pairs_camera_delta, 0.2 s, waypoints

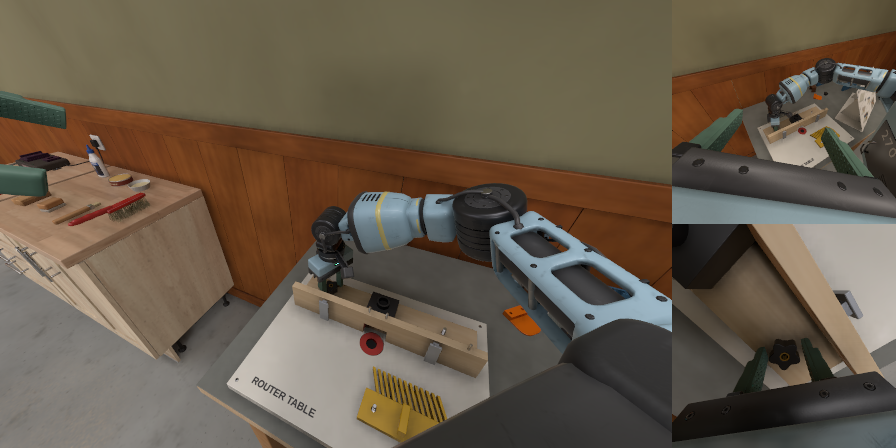R -12 174 688, 0 82 57, -77 37 -52, 47. L -262 -71 219, 74 2 67, 49 65 -57, 110. Base. Camera 593, 0 -82 -57

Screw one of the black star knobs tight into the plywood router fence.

R: position x=+1 y=+0 z=+1 rotation rx=+0.0 ry=-9.2 rz=-6.5 | L: rotation rx=+0.2 ry=-0.2 rz=-0.2 | base forward=+0 left=+0 turn_left=+0.0
